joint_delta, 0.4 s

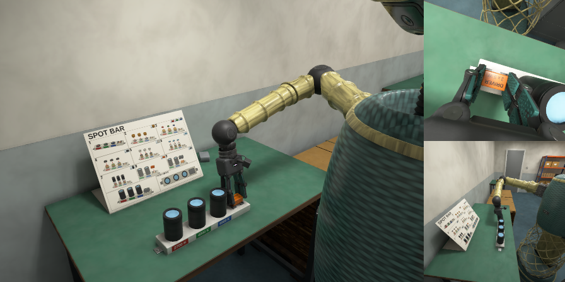R joints 101 59 67 127 -79 -77 -95, 520 -212 863, -24 9 -97, 35 94 0, 45. Torso joints 618. Base. Camera 111 634 1496, 47 -78 -41, -86 -51 0

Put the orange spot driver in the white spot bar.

R496498496498495505500493 B500500500
